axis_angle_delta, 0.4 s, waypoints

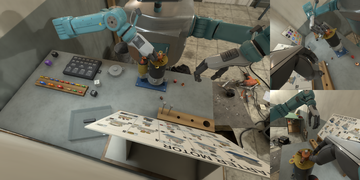R 410 39 232, -30 41 -86, 72 69 7, 0, tips 17 38 124, 16 56 126, 6 45 63. L 496 249 262, 0 0 -100, -24 97 0, 36, tips 15 -21 124, 24 -72 125, 6 -72 125. Base. Camera 847 83 668, -49 -16 -85, -26 97 -4

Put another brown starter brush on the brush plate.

right position: 0.0 0.0 -0.4; thumb: 0.2 1.6 -0.6; index: 0.3 -1.6 -0.7; middle: 0.0 0.0 0.0
left position: 0.0 0.0 0.0; gripper: 3.6; thumb: 0.0 0.0 0.0; index: 0.0 0.0 0.0; middle: 0.0 0.0 0.0
base: 0.0 0.0 0.0
